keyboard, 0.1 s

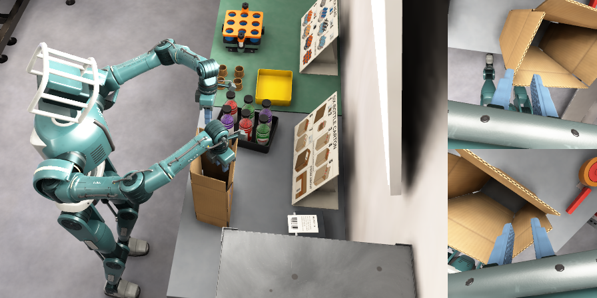R -35 1456 986, 6 100 7, 65 1 -76, 26. L -85 1434 1180, -3 97 -25, -11 -25 -96, 26. Base. Camera 2703, -2 81 59, 100 2 0

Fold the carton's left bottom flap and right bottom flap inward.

R> a5 r3 s5 i2 e7 j1 L> d1 f1 s4
